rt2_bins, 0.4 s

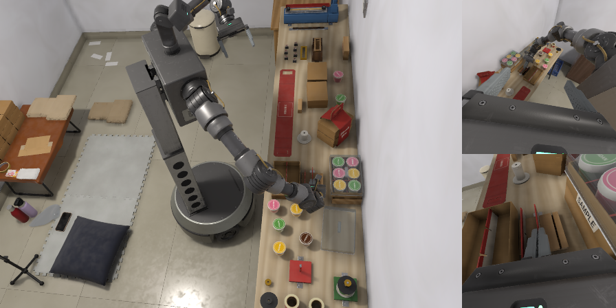R 424 -546 861, 42 70 -57, 86 -51 0, 1. L 311 -98 1378, -3 -87 -50, -99 10 -11, 110. Camera -107 -1326 2461, 13 57 -81, 91 -39 -13

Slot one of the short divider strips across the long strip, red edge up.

0 124 125 151 127 128 116 255 128 128 128 128 128 128 0
